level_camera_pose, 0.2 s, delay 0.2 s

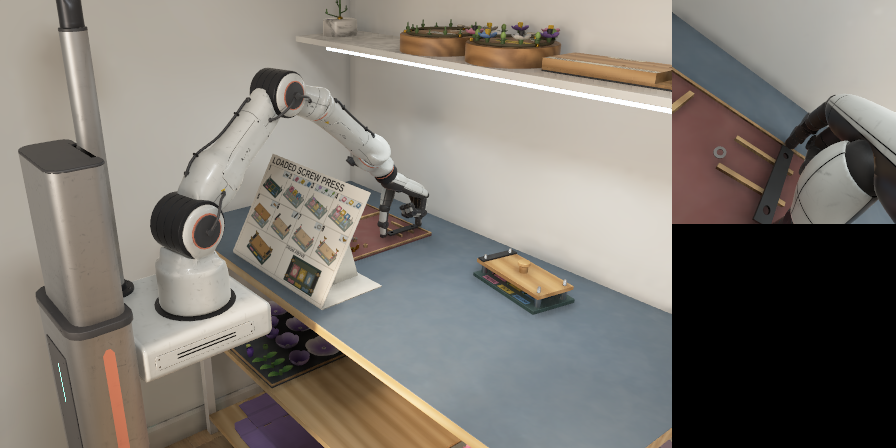R 188 768 1830, 1 100 0, 81 -1 59, 78, tips 21 -1 176, 21 134 178, 9 62 105, -14 57 94, -30 56 85. Base. Camera 799, 0 38 92, 100 1 0
R547692708501600500581499559078t500500500i500500500m500500500r500500500l500500500 B500500500

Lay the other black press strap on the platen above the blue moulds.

R545693706501600500581499559078m500500499r500499500l500500499
